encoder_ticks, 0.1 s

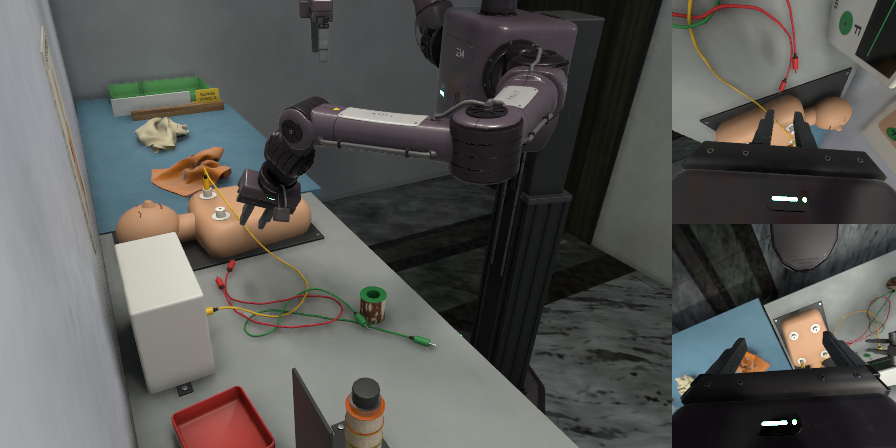R joints -18 146 51 110 -84 55 148, 400 -191 1216, 0 0 -100, 0 100 0, 110. L joints 85 53 -90 98 -53 0 43, 587 144 955, 36 -43 -83, 93 7 37, 27. Torso joints 727. Base. Camera 581 1054 1448, -15 -86 -49, -98 17 1
1847,3712,2625,3294,1095,2673,3728,110,3018,2648,1022,3159,1448,2048,2533,27,727,0,0,2048

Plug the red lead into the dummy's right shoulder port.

1846,3713,2624,3292,1096,2673,3726,110,3004,2580,1015,3046,1437,2103,2516,27,727,0,0,2048
